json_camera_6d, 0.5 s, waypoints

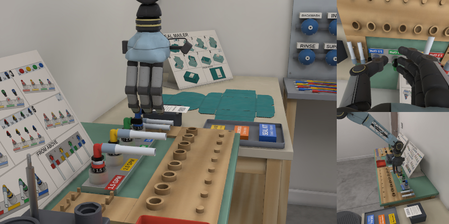R -45 -24 975, 1 95 31, -22 30 -93, 23, tips 0 -24 175, 30 22 178, 0 22 178, -30 22 178. Camera 375, 0 -96 -28
{"arm": {"position": [-0.045, -0.024, 0.975], "rotation": [0.977, 0.057, -0.208, -0.215, 0.303, -0.928], "gripper": 0.023, "thumb": [0.000, -0.024, 0.175], "index": [0.030, 0.022, 0.178], "middle": [0.000, 0.022, 0.178], "ring": [-0.030, 0.022, 0.178]}}

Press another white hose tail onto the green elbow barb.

{"arm": {"position": [-0.027, -0.054, 1.144], "rotation": [0.976, 0.061, -0.210, -0.217, 0.154, -0.964], "gripper": 0.023, "thumb": [0.000, -0.024, 0.176], "index": [0.030, 0.023, 0.178], "middle": [0.000, 0.022, 0.178], "ring": [-0.030, 0.023, 0.178]}}
